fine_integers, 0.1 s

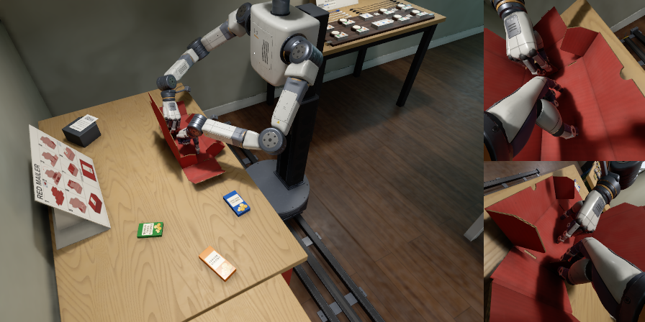R 539 -118 42, 24 1 -97, 2 100 1, 0, tips 16 43 123, 22 55 126, 2 53 124, -10 42 56, -22 42 51. L 502 9 15, 1 0 -100, -27 96 0, 58, tips 14 2 124, 16 -98 125, 6 -44 73, -10 -40 65, -22 -39 58. Base. Camera 803 1123 1041, -32 -63 -71, -88 47 -1
53924,-11825,4171,247,28954,127,0,1589,4260,12280,2237,5519,12574,150,5316,12404,-1035,4242,5578,-2187,4167,5097,50175,861,1543,-4256,31043,20,5821,1434,223,12370,1552,-9824,12492,620,-4371,7295,-983,-4021,6454,-2161,-3941,5832,0,0,0

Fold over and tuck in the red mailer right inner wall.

54329,-12257,3090,356,29094,-18,0,1807,6539,11206,2021,4044,11947,477,3935,11774,-1011,4233,5575,-2146,4164,5092,50269,1218,239,-4330,31094,0,5492,1524,40,12440,1484,-9439,12557,622,-4374,7218,-985,-4023,6466,-2068,-3941,5778,0,-20,1
